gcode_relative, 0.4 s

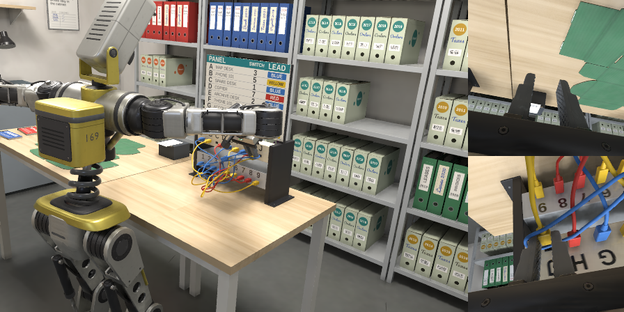R 505 -297 203, 57 -10 -82, 18 98 1, 15. L 379 379 185, 49 -9 -87, 18 98 0, 29. Base. Camera -805 -940 647, 84 46 -30, 50 -86 7

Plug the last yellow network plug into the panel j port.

T1 G91 G1 X4.2 Y-1.9 Z-0.1 A0.0 B0.0 C0.0 S0.0
